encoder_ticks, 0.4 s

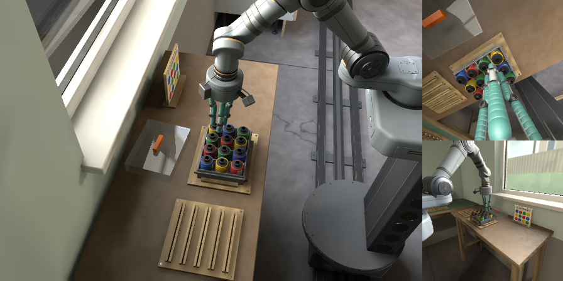R joints -3 -16 33 102 -13 48 -5, 588 133 120, 5 1 -100, 20 -98 0, 24. Torso joints 740. Base. Camera 473 953 1046, 11 -63 -77, -98 -18 1
2013,1871,2427,3213,1903,2592,1990,24,740,0,0,2048

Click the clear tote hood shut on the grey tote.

1952,1953,2563,2956,1881,2664,2229,38,740,0,0,2048
